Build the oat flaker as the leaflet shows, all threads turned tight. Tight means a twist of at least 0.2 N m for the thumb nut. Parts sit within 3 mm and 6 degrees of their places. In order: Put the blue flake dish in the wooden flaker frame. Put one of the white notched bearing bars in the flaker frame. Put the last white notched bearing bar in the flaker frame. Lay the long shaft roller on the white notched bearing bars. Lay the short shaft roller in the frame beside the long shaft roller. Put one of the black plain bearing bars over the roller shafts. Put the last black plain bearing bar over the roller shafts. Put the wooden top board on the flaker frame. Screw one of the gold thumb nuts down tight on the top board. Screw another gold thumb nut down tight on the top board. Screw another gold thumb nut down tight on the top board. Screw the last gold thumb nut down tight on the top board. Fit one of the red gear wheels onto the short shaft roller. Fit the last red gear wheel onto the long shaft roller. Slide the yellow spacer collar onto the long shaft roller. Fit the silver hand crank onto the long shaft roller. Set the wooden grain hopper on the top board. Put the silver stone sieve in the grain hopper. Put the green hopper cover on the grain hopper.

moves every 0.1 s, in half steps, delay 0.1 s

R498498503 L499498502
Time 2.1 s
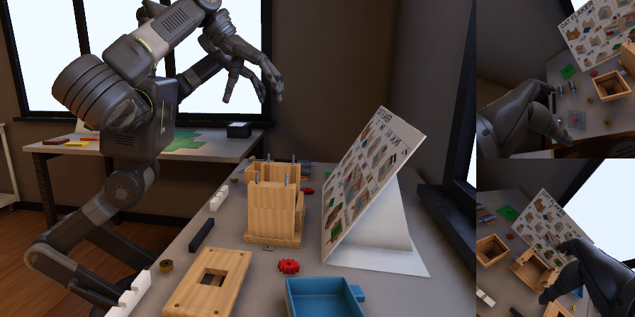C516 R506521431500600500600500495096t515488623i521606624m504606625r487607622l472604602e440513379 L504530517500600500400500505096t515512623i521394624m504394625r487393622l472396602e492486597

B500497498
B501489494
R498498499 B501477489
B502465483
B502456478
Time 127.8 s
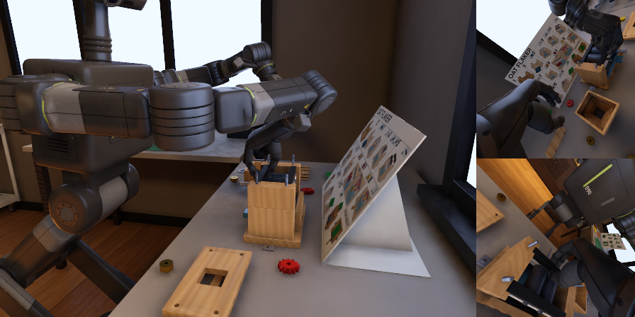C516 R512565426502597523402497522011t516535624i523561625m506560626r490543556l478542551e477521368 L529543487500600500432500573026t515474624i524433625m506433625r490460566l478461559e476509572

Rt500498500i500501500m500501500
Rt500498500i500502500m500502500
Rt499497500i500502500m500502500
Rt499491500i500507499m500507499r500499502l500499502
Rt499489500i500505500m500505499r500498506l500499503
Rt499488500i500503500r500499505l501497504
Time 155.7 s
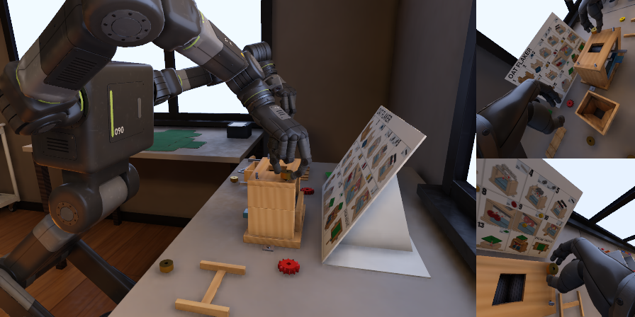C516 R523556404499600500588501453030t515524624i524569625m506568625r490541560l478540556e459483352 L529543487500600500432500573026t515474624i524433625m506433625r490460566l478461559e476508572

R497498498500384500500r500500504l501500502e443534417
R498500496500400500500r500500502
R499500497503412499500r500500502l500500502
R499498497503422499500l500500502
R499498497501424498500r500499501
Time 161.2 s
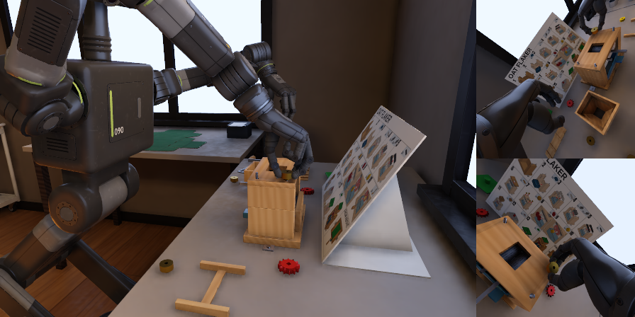C516 R523557404500600500599500486018t513530624i524563625m506562625r490543556l478542551e450464361 L529543487500600500432500573026t515474624i524433625m506433625r490460566l478461559e476509572

R499498502500616500500t506517495e566554524
R499496502498622499500e572556543
R501496503497624501500e576576541
R502498501499626502500
R500498500500624500500
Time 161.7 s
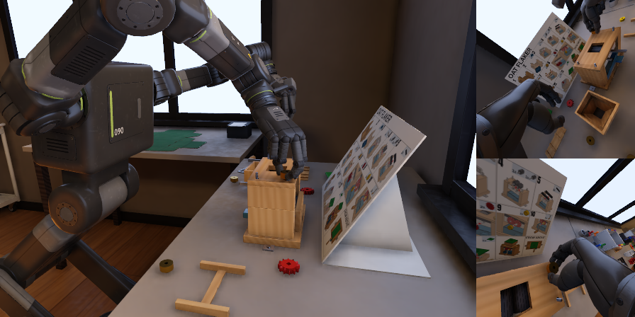C516 R523557404500600501535501406018t513530624i524563625m506562625r490543556l478542551e468481369 L529543487500600500432500573026t515474624i524433625m506433625r490460566l478461559e476509572

R500498500498622499500e544534574
R500498500499624502500
R501498498499620502500
R501498498500596500500e522536535
R499498497500568500500e512516528
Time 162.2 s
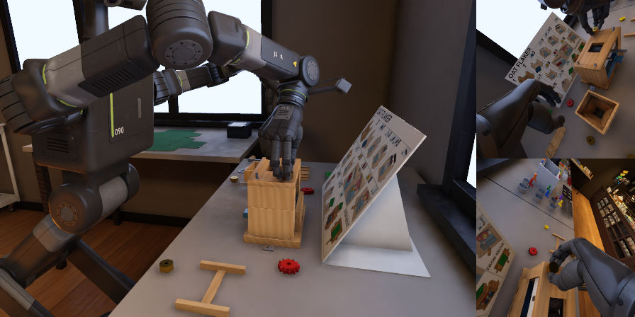C516 R523557404500600500438500421018t514530624i524564625m506563625r490543556l478542551e476491383 L529543487500600500432500573026t515474624i524433625m506433625r490460566l478461559e476509572

R499496497500546500500e503492534
R499496497500524500500
hold
hold
R499496497498492499500t505513497i498491498
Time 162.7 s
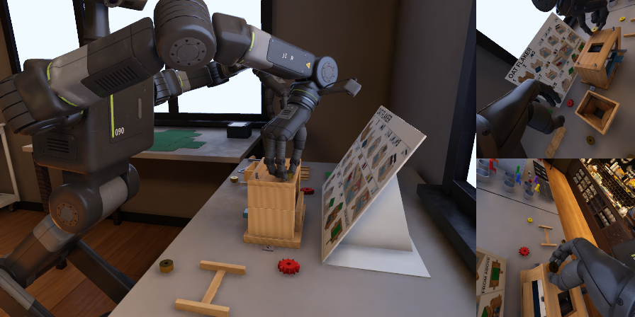C516 R523557404500600500423500436018t514530624i524564625m506563625r490543556l478542551e476490387 L529543487500600500432500573026t515474624i524433625m506433625r490460566l478461559e476509572

R499494497498480499500t502505499i499497499m500498499e496496495
R499494497500456500500t500499500i500501500m500501500e497498483
R498494496500432500500
R498494496500404500500t499498500i500501500m500502500
R498496499500386500500t499498500i500502500m500502500
